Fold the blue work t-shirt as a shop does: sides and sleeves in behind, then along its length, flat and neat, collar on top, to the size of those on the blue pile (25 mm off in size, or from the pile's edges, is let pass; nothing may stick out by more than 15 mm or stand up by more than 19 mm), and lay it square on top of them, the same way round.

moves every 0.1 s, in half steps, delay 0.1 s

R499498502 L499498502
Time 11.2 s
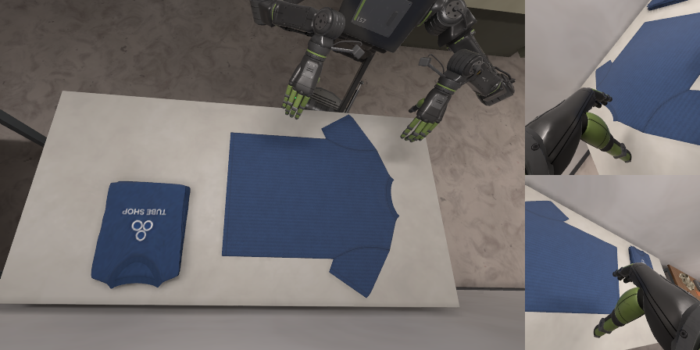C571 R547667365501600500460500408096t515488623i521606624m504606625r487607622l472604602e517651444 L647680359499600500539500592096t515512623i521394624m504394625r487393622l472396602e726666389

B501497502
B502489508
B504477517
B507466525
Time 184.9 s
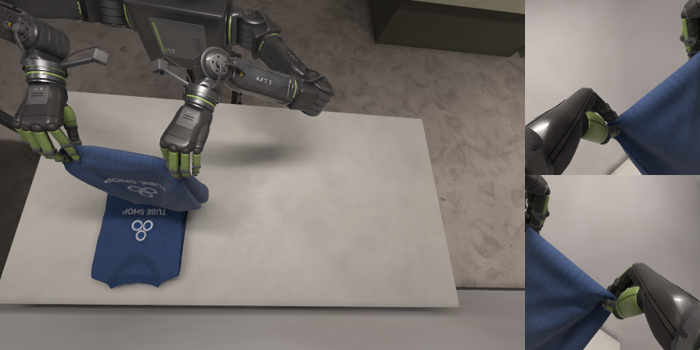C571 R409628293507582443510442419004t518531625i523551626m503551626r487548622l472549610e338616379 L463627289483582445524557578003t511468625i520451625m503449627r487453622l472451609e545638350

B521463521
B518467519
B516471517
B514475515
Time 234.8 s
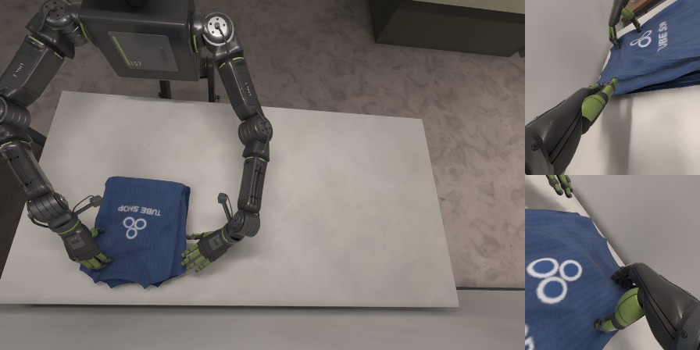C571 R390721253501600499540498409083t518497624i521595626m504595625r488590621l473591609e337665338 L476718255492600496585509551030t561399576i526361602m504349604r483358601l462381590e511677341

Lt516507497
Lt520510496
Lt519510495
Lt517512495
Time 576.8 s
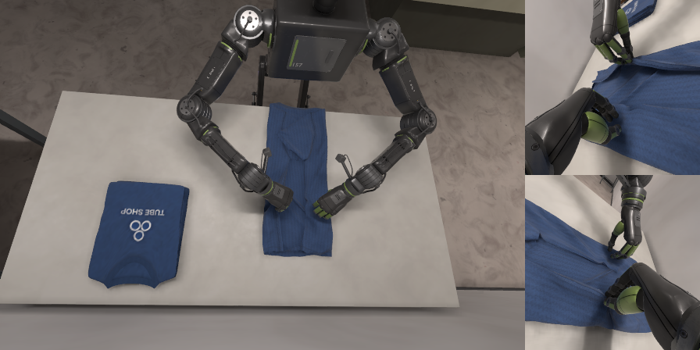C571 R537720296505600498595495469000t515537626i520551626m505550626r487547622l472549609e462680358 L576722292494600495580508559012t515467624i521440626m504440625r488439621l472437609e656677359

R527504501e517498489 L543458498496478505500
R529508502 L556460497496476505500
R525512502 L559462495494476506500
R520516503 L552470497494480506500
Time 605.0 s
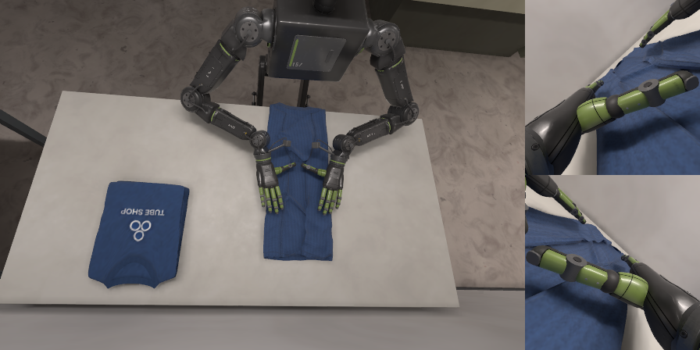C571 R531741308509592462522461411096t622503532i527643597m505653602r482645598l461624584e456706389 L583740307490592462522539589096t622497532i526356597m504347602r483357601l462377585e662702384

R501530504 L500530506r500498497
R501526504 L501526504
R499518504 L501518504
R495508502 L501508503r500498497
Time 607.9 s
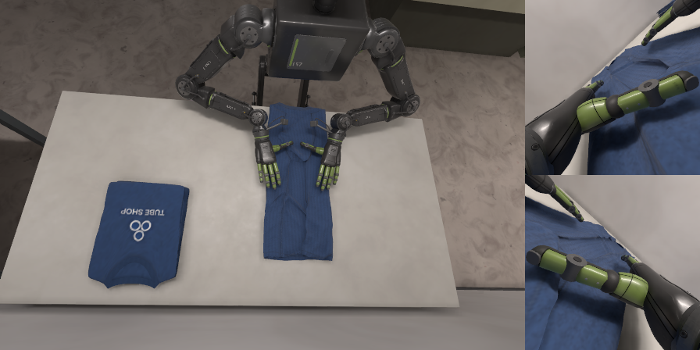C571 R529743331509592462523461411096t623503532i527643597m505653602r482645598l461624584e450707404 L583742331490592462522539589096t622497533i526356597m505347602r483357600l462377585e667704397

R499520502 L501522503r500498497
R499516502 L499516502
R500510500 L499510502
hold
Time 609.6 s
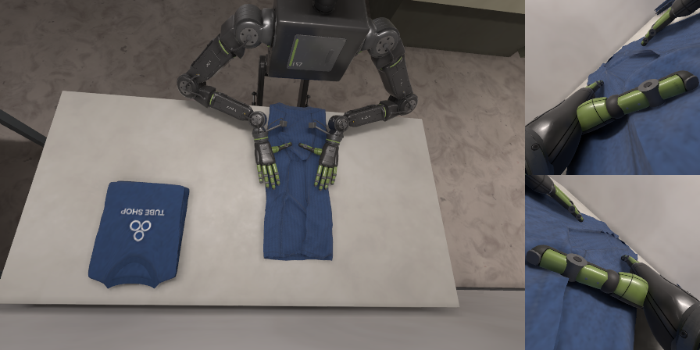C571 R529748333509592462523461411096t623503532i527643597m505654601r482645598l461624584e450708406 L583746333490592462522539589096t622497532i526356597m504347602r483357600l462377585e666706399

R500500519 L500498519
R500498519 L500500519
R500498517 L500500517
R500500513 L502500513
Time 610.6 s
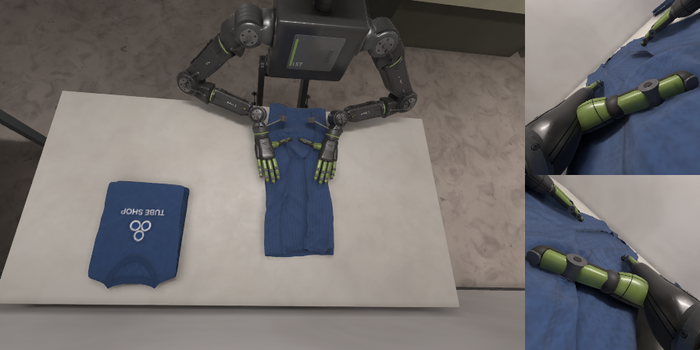C571 R529748338509592462523461411096t623503532i527643597m505654601r482645598l461624584e450708409 L583746338490592462522539589096t622497532i526356597m504347602r482357600l462377585e667706402

L500500500
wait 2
R499488502e496496492 L500490500
R499476502e493494489 L501478498e505492487
R501468498e495492490 L501468498
R501462496e496492488 L499462497
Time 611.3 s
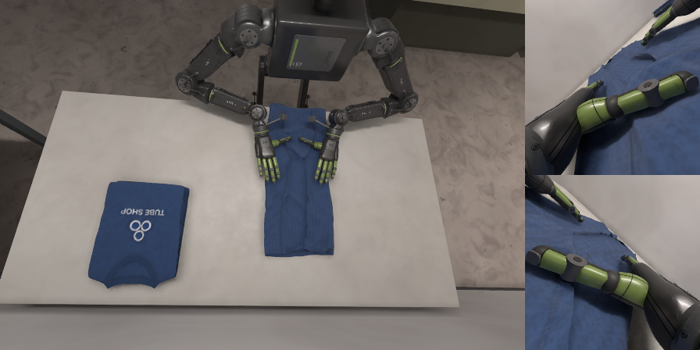C571 R529744338509592462523461411096t623503532i527643597m505654602r482645598l461624584e449707408 L583742338490592462522539589096t622497532i526356597m504347602r482358601l462377585e668705400

R499458497 L499458496r500497497
R499454496 L501452492501500498500
R499446485502502501500 L502448484
R497444473 L503446473503498499500r500498497
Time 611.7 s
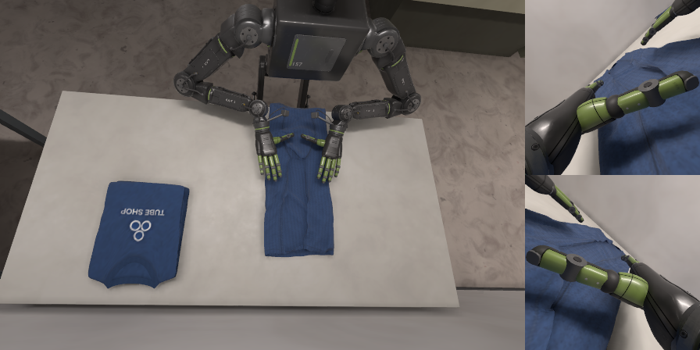C571 R529734336509592463522462410096t623503532i527643597m505654602r482645598l461624584e448705404 L583732336491592462522539589096t622497532i526356597m504347602r482355598l462377585e668703396

R495442460503502499500 L505444462r500498497
R494442451504502501500 L507442450502498501500r500499498
R493440440504502501500e507478437 L511442440504498501500r500501501e497470448
R492440433502502501500e507474437 L511444434504498499500e496466446
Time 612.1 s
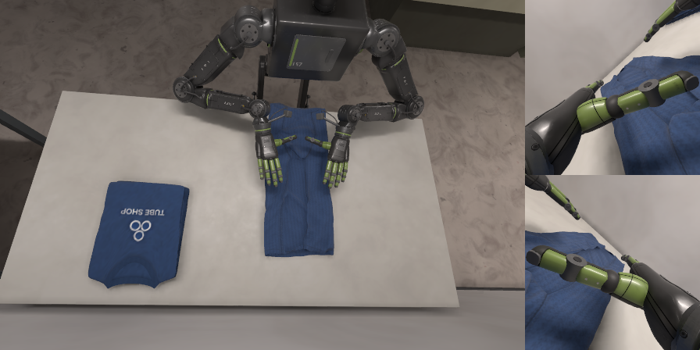C571 R528721326508593465521464409096t623503532i527643597m505654602r482645598l461624584e449702392 L585720325491593465521536591096t622497532i526356597m504347602r482354596l462377585e667698387

R492442432502502501500e509474444 L511446432503498499500e494470451
R492446433 L511450434e493472459
R492452440500502500500 L511456440500498500500
R494460451 L509462450
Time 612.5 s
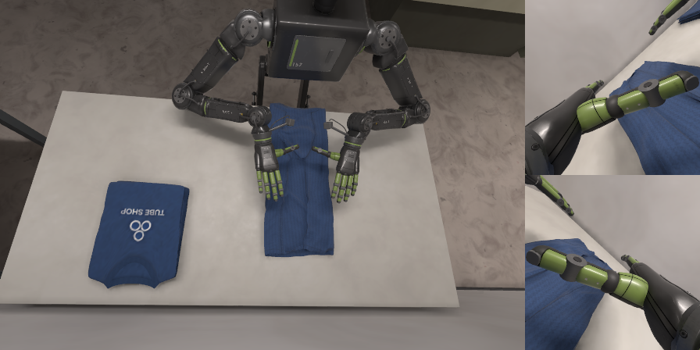C571 R526710311507594466520465408096t623503532i527643597m505654602r482645598l461624584e451696381 L587710311493594466520534592096t622497532i526356597m504347602r482355597l462377585e666692377

R497476473500500500500 L506476472500498500500
hold
R499496502
hold
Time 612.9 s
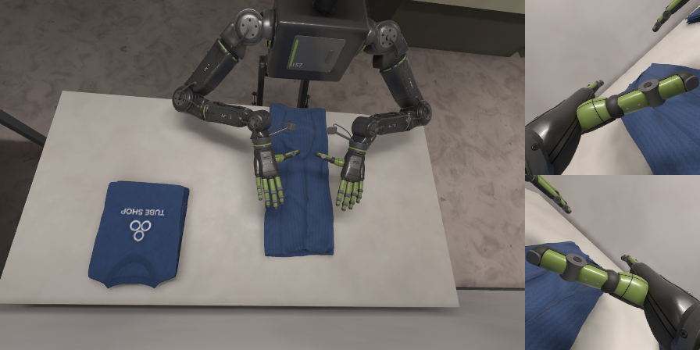C571 R525707307507594466520466408096t623503532i527643597m505654602r482645598l461624584e452695378 L588707307493594467519534592096t622497532i526356597m504347602r482355597l462377585e665691375

hold
hold
Lt490512533i496524521m499540522r505537524l509516516
Lt468519560i495534526m500545523l509515515
Lt440519571m500536515l508514513
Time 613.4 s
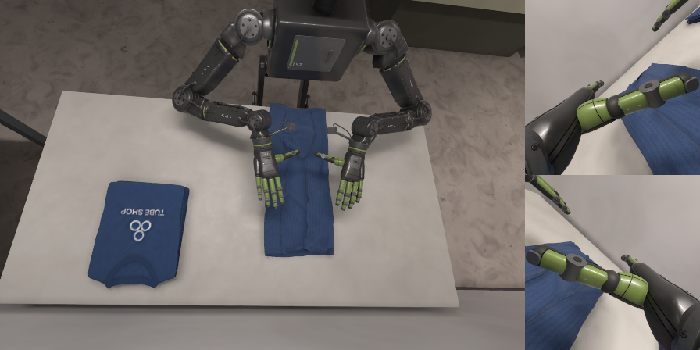C571 R525707307507594466520466408096t623503532i527643597m505654602r482645598l461624584e452695378 L588707307493594466519534592096t618502554i524368609m504369618r485375613l467385594e665691375

Lt415509555m500514504r501510504
Lt428497530i499508503m500505501l501503503
Lt458494511
Ll501501501
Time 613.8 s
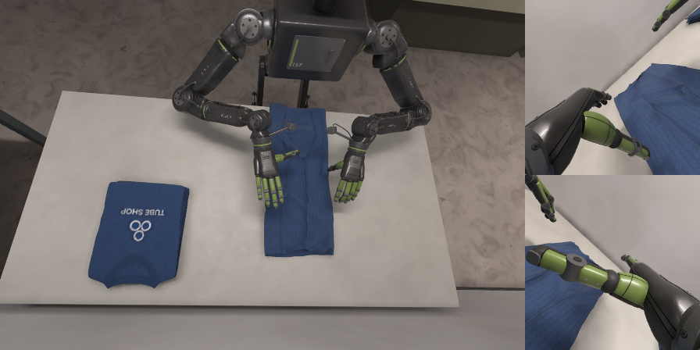C571 R525707307507594466520466408096t623503532i527643597m505654602r482645598l461624584e452695378 L588707307493594466519534592096t527515622i521393624m504393625r487393622l471394601e665691375

Lt492499500
hold
Rt490488533i496477521m499460522r505464524l510481518 Lt496500500
Rt468481560i494466526m499455523
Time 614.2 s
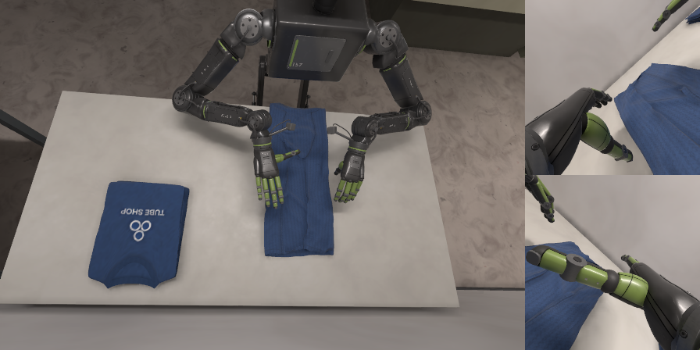C571 R525707307507594466520466408096t622502534i527643598m505652603r483643599l462624585e452695378 L588707307493594466519534592096t516512623i521394624m504394625r487393622l472396602e665691375

Rt439480571m500469514l508485513
Rt414491555i498485508m500486504r501490503l503494504
Rt428503531i500493503
Rt457506511i500497501m500495501
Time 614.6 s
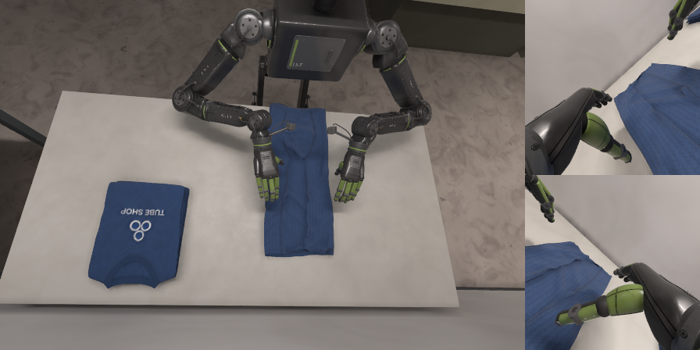C571 R525707307507594466520466408096t546482618i521609623m504610625r487608621l471605602e452695378 L588707307493594466519534592096t515513623i521394624m504394625r487393622l472396602e665691375

Rt486504502
Rt492502500l501500500
Rt495501500l501499501
Rl500499501
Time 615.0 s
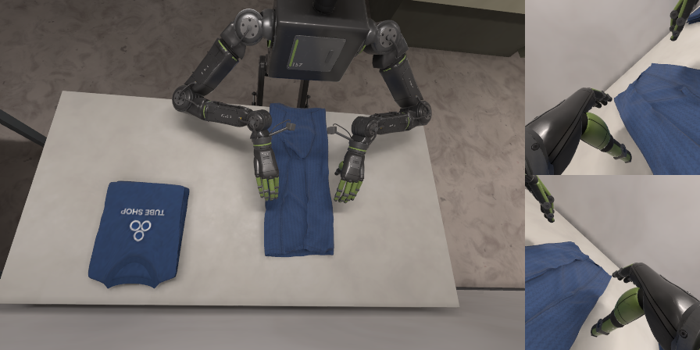C571 R525707307507594466520466408096t517488623i521603625m504606625r487607621l472604602e452695378 L588707307493594466519534592096t515513623i521394624m504394625r487393622l472396602e665691375

Rl500501500
hold
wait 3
Rt500502501i500499500m500499500r500498500l500499501 L500498500t500499500i500502501m500501500r500501500l500501500
R501498492502500501500t500517502i500489501m500488500r500487500l500490505 L499498491t500488501i500517501m500512500r500512500l501509505
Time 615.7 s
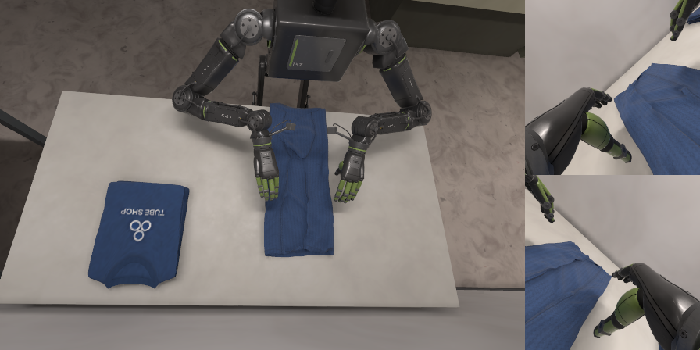C571 R525707307507594466520466408096t515488623i521602625m504606625r487607621l472603603e452695378 L588707307493594466519534592096t515512623i521394624m504394625r487393622l472396602e665691375

R502498482i500490500r500487500 L498498482502500501500t500484501m500512500
R502498475502500501500i500492499m500489500r500487500l500491504 L499498474t500485501i500512500m500512500r500511500l500506503
R502498471t500508499i500493499m500488500r500487500l500489502 L500498470503500499500t500487500i500512500m500512500r500511500l500511503
R501498466502500501500t500510500i500490500m500488500r500487500l500489502 L501498468503500499500t500488500i500506500m500512500r500511500l500512502
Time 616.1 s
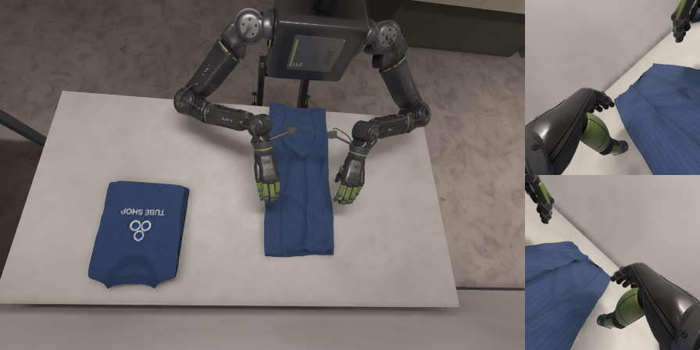C571 R526707301507594468520467408069t515506625i521589626m504591626r487589621l472590609e454695375 L588707301493595468519533593067t515494624i521414625m504410625r487409622l473408608e663690372

R502498465502500501500t500505500i500490500m500488500r500495500l500494500 L497496465t500495500i500505500m500511500r500511500l500506501
R503496463502500501500t500504500i500496500m500495500r500496500l500497500 L498496463502500501500t500496500i500503500m500505500r500505500
R503496461504500501500t500502500i500497500m500497500 L499498461504500499500t500499500i500502500m500499500r500504500l500502499
R502496458t500498500i500499500 L498498459t500492500i500505500m500500499
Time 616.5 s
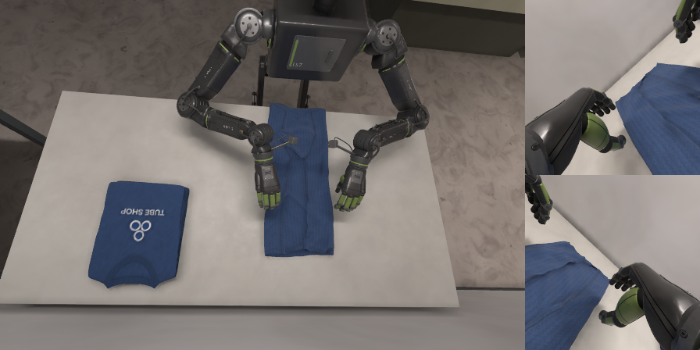C571 R526707293506595471520470407053t515513625i521581626m504581626r487581621l472582609e458693370 L587707293494595470520530593053t515487624i521420625m504419625r487419622l473416609e660689368

R503498456502500501500t500503500i500497500m500497500 L498498457503500499500t500498500i500502500m500502500l500502500
R503498456502500501500t500500499i500499500m500499500 L498498457503500499500t500493500i500504500m500505500e481484474
R503496456504500501500t500506499i500497499m500498499 L498498457503500499500t500503500i500498500m500501500
R503496456t500501500i500501500m500501500 L499498455503500499500
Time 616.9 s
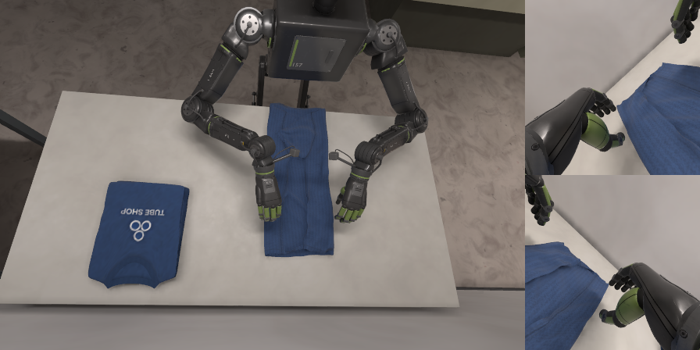C571 R526707283505596473520473406049t515514624i521578625m504578625r487580621l472582609e463691365 L587707283495596473520528594044t515482624i521423625m504422625r487420622l473418609e655686363

R503496455502500501500i500501500m500501500 L497498454504500501500m500499500
R503498456504500501500 L496496456504500501500
R503498456e522482474 L498496457503500499500
R502498458502500501500 L499498460503500499500
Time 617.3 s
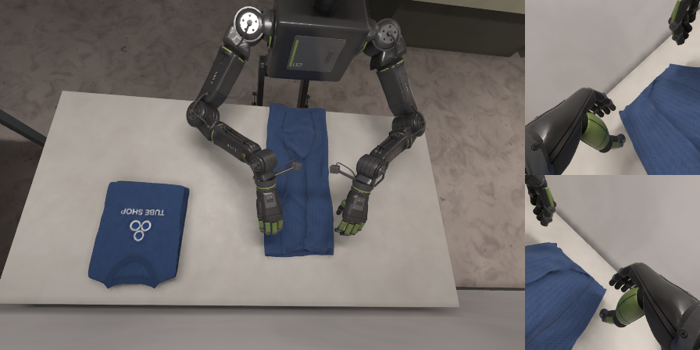C571 R527707272505597476520475405049t515515624i521579625m504579625r487580621l472582609e468688359 L586707272495597476520524595050t515486624i521421625m504421625r487420622l473418609e650684358

R501496460502500501500 L497498461
R503496463502500501500 L499496461502500501500
R502496465502502501500 L500496464503500499500
R503496467 L499498468
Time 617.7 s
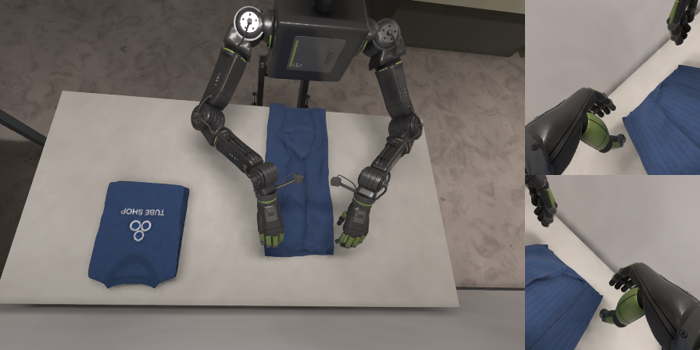C571 R527707263504597478520478405049t515515624i521579625m504579625r487580621l472582609e473685354 L586707263495597478520522595050t515486624i521421625m504421625r487420622l473418609e644682354

R502498471502500501500 L497498471502500501500
R500498475 L498498476502500501500
R501496479 L498496480
R501496490500500500500 L500498489
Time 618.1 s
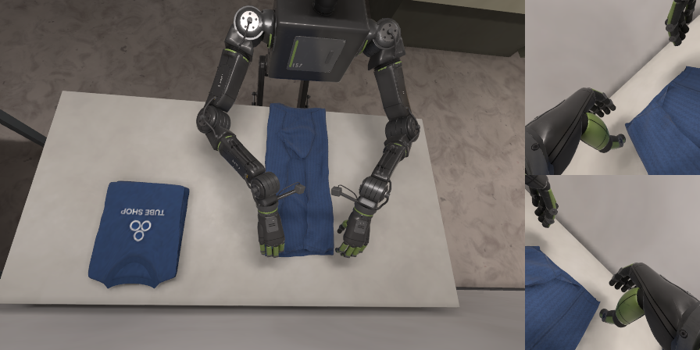C571 R528707257504598479520479404049t515515624i521579625m504579625r487580621l472582609e478683351 L585707257495598480521521596050t515486624i521421625m504421625r487420622l473418609e639680351

hold
hold
hold
hold
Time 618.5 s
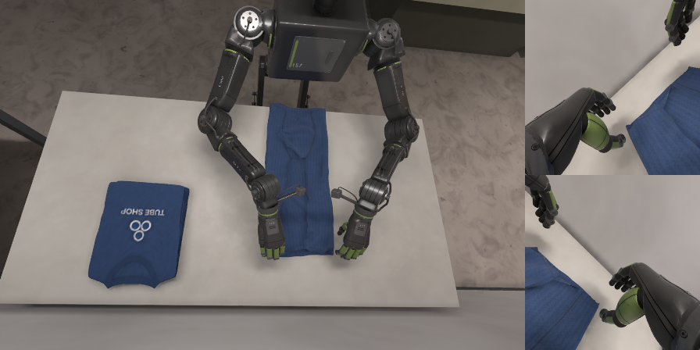C571 R528707257504598479520479404049t515515624i521579625m504579625r487580621l472582609e478682351 L585707257495598479521521596050t515486624i521421625m504421625r487420622l473418609e639680351

hold
L501496503
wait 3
R503506497504502501500t500502500i500499500m500499500r500496500l500496500 L497506497503498499500t500497500i500501500r500504500l500504500
R506516489506502502500t500508499i500496499m500498499 L493514491507498498500t500492499i500504500m500502500
R508522484508502501500t500503500i500499500m500499500 L490522486509498499500t500497500i500501500m500501500
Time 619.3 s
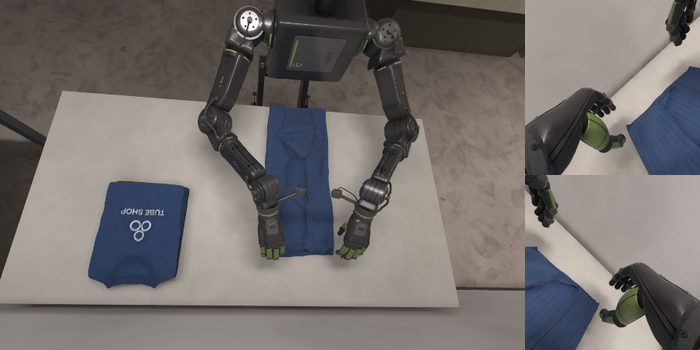C571 R528708256504598481520481404048t515516624i521578625m504579625r487578621l472580609e481682350 L585708256496598481520520596049t515485624i521421625m504421625r487422622l473420609e637679350

R507526481508504501500t500508499i500496500m500497500 L491524484509496499500t500492499i500505500m500503500
R509528482508504503500t500501500i500499500m500500501 L489526483509496499500t500499500i500502500m500501500
R509530482509504503500t500508499i500495500m500498500 L491526484510496497500t500493499i500505499m500502500
R506530483512506502500t500496500i501500500 L492528487510496497500t500504501i500499500
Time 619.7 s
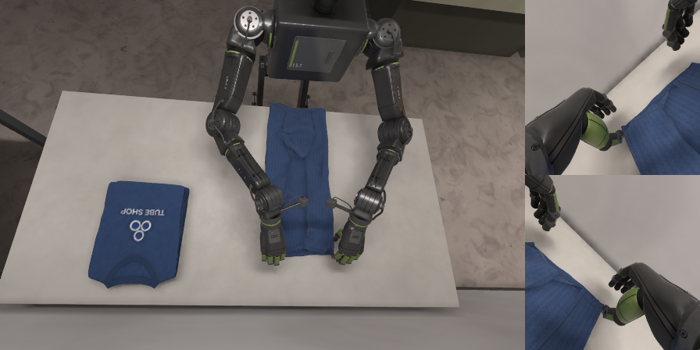C571 R530715252502599488517488402039t515522624i521575625m504577626r487576621l472578609e489680347 L583714252497599488518512598039t515478624i521425625m504423625r487424622l473422609e628677347

R505528485510506501500 L494528487511494498500i500499500
R504528489508504501500t500494501i500502500 L494530492511496498500
R501528492508502503500 L496528494507498498500
R499526496506502502500 L499526497504498499500
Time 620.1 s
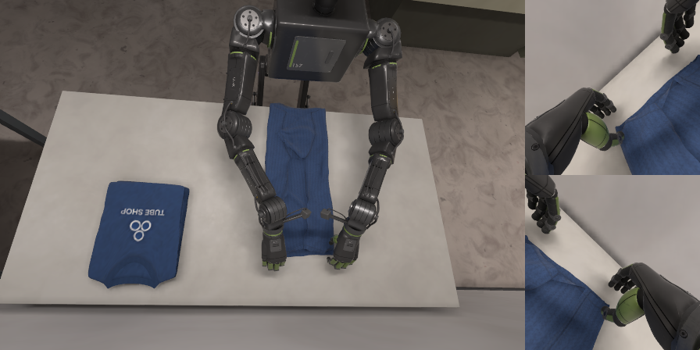C571 R531722248501600496514496401042t515518624i521575625m504576625r487576621l472578609e498677344 L581721249499600497515503599042t515481625i521425625m504424625r487424622l473422609e618675344

R501524498504500501500 L501524498504498499500
R500520500504500501500 L500522500504500499500
R499518502 L499520502
R499518502502500501500 L501516504503500499500
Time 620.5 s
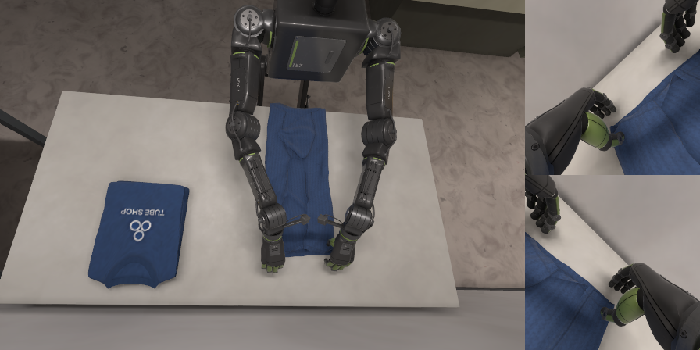C571 R531728247500600500514500401042t515518625i521575625m504576625r487576621l472578609e503675344 L581727248500600500514500599042t515482625i521425625m504424625r487424622l473422609e612674344

R501516504 L500514506
R501510504502500501500 L500510506
R500510506 L502512507
R502504505 L501508504500500500500
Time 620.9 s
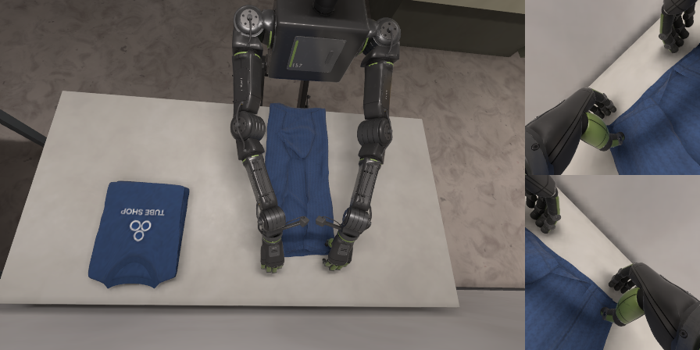C571 R531732247499600502514502401042t515518625i521575625m504576625r487576621l472578609e507674343 L581730248500600501514499599042t515482625i521425625m504424625r487424622l473422609e609673344

hold
hold
R499498504
Rt500506500i500496500m500495500r500495500l500495500 L502506507t501494499i500504500m500504500r500506500l500504500
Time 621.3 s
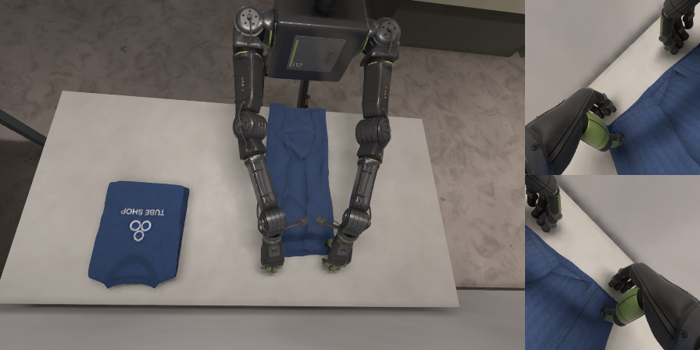C571 R531732247499600502514502401042t515518625i521575625m504576625r487576621l472578609e507674343 L581730248500600501514499599043t515483625i521425625m504424625r487424622l473422609e608672344

L501504509500500500500t501494500
R500500506503500499500t500506500i500496500m500495500r500495500l500495500 L503502510t501495500i500504500m500504500r500506500l500504500
R499500508504500499500t500505500i500496500m500495500r500495500l500495500 L504500508t501496500i500504500m500504500r500506500l500505500
R499498508504500501500t500505500i500496500m500495500r500495500l500495500 L501500509t501495500i500504500m500504500r500506500l500505500
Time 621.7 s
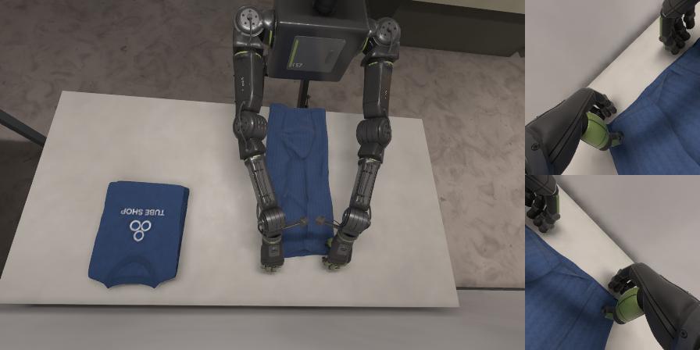C571 R531732248500600503514503401032t515524625i521571625m504570625r487571621l472573609e508673343 L581730249500600502514498599035t515479624i521429625m504429625r487431622l473426609e610674344

R501498509t500505500i500496500m500495500r500495500l500495500 L501500509i500504500m500504500r500506500l500505500
R501498509t500505500i500496500m500495500r500495500l500495500 L501500509t500495500i500504500m500504500r500506500l500505500
R499498510498500499500t500505500i500496500m500495500r500495500l500495500 L501500509t500495500i500504500m500504500r500506500l500505500
R499498510t500505500i500496500m500495500r500495500l500494500 L501500509t500495500i500504500m500504500r500506500l500505500
